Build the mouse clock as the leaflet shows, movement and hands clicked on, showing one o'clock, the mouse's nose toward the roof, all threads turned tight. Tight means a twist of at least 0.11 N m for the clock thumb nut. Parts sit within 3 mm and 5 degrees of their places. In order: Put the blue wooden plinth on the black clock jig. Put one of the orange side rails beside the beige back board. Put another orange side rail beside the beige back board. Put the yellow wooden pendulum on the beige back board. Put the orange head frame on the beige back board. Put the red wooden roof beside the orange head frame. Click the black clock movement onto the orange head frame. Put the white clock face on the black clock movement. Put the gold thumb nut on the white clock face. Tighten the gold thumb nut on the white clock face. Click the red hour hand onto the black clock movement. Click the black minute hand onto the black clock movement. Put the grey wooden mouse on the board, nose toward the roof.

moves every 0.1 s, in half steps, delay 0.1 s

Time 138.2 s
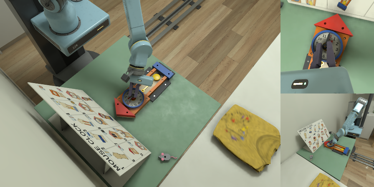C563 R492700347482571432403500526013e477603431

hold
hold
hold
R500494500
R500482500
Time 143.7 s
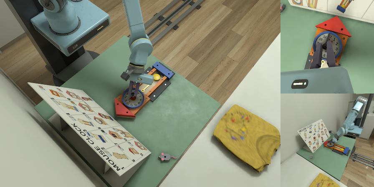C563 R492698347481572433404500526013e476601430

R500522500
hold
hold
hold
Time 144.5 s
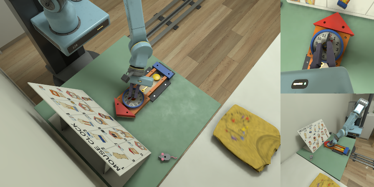C563 R492702347481570432404500527013e479605431

R500508500
R500496500
R500494500
hold
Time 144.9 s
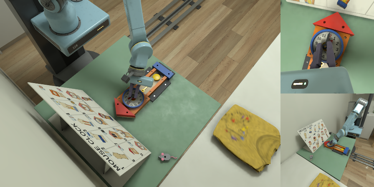C563 R492702347481571433404499527013e478604431

R500494500
hold
hold
hold
R498500501
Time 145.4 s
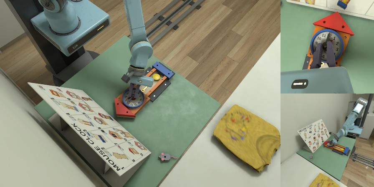C563 R492701347481571433404499527013e478604430

R498504501
hold
hold
R498500501501500502536
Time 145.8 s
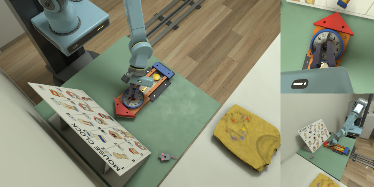C563 R492702347481571433404500527013e478604431

R493500502
hold
hold
hold
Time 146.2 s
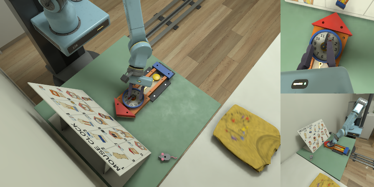C563 R491702347480572433404499527044e478604430

hold
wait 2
R504480491505496497500
R511464480511490497500
R517468463519484497500
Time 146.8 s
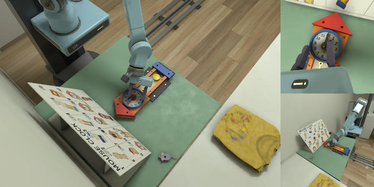C563 R492701346482573434403499525049e476602429

R524490452524480496500
R527496441526476496500
R533498432523470497500
R538502423521468499500
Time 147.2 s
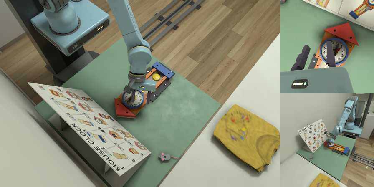C563 R497697337492583445401498511049e462598411

R540506411513464499500e446552394
R539506407504462499500e452562402
R542508403493462496500
R543510401481462493500
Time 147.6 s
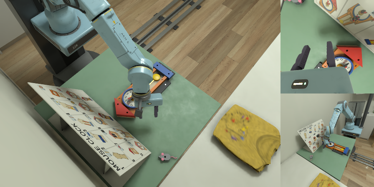C563 R505697319506588454401498485049e451608389

R546512406472462489500
R543514410466464486500
R538518421463468483500
R533520434463474483500
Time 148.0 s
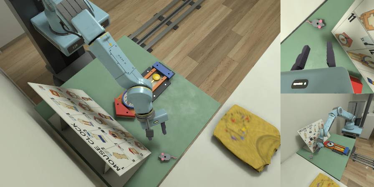C563 R515700296528575441410500457049e450624378

R525522457471480485500
R519522474481486487500
R512514486489492493500
R505504495497496497500
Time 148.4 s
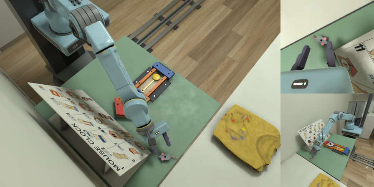C563 R519704287542561433416500447049e458631380

R500500498
hold
hold
hold
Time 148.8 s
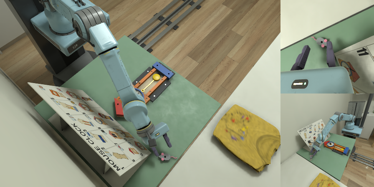C563 R520704287544559433416500445049e459632381

R509512488
R519522474
R516530467498502500500
R513528472498502500500
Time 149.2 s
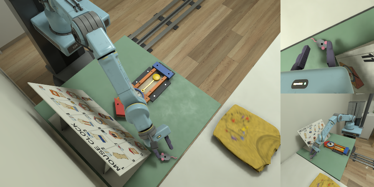C563 R522707284544559433416500445049e455637376

R509526488
R499520494
R502510500
hold
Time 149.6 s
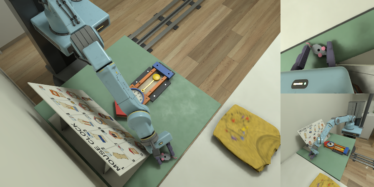C563 R523712280544559432416500446049e454647372

hold
hold
R504500501500500500460
R505500503500500500460
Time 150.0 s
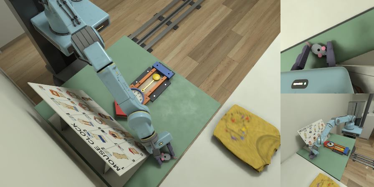C563 R524713280544559432416500446049e454647373

R505500503500500500460
R503500503500500500460
hold
R502500500
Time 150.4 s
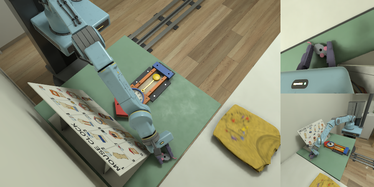C563 R524713281544559432416500446038e455647373

hold
hold
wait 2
R498476510500498500500
R497456522500494500500
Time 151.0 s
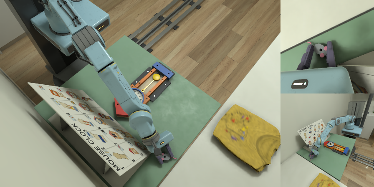C563 R525713281544559432416500446037e455648373

R491458543500486500500
R486478558502482500500e525418547
R483480568502478500500e526424552
R478482579500474500500e518426552
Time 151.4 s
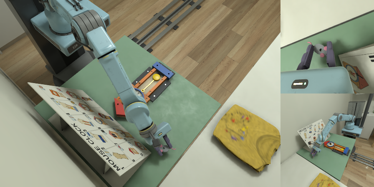C563 R523705289550559436421500438037e458632380

R475484593500472500500
R476486599500470500500
R477490601500468500500
R477492601500468500500
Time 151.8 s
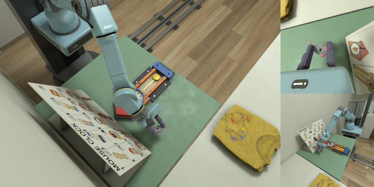C563 R518701308562558447435500424037e460616390

R477494603500468500500
R477496601502466500500
R477498603502466500500
R475498601500468500500
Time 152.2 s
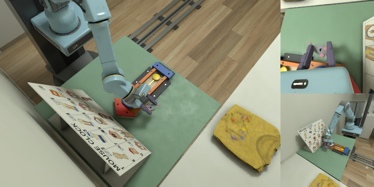C563 R513699330573558463455500411037e456605396

R477500601500466500500
R477504595500468500500
R479508585500472500500
R486512567500478500500
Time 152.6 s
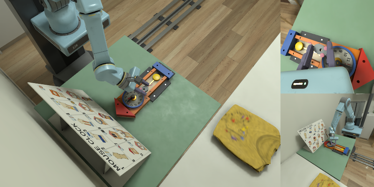C563 R507699351579558481477500403037e451598400

R491514543500486500500
R497512520500492500500
hold
hold
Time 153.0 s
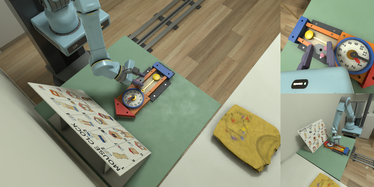C563 R505701361581558490488500401037e450597400

hold
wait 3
R497506505502500500500
R493514511
R496518509
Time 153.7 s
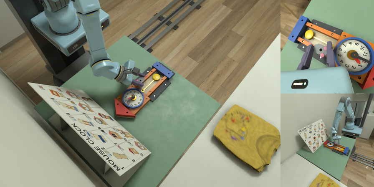C563 R505702361581558491488500401037e450597399

R499518504
R500518500
R500518500
R500512500
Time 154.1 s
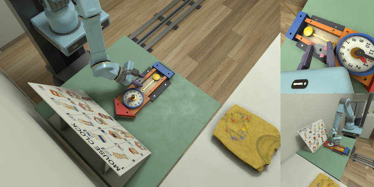C563 R504706362581558491488501401037e452600397

R500506500500500502500
hold
hold
R499504498500500502510
R499500494500500502507
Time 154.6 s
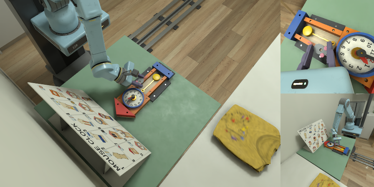C563 R504706362581558491488501401037e452601397

hold
hold
hold
hold
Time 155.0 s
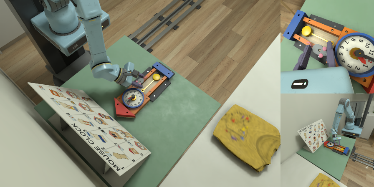C563 R504706362580559491488500401044e452601397

hold
R498480500
R496458501
R483438502
R470430505
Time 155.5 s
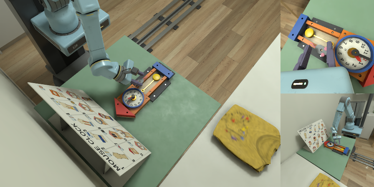C563 R503700362580559491488500401044e450597399

R460430504
R460438504
R466450504
R474466504
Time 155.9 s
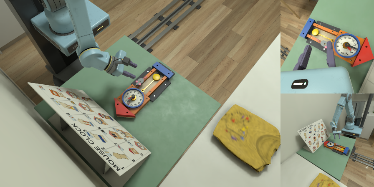C563 R495686363580559491488500401044e441586406

R487484501
R498494500
hold
hold
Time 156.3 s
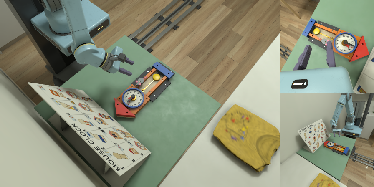C563 R493682363580559491488500401044e437583409

hold
hold
hold
hold
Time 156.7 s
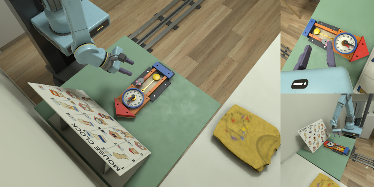C563 R493682363580559491488500401044e437583409

hold
hold
hold
hold
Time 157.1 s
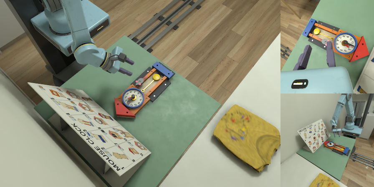C563 R493682363580559491488500401044e437583409

done
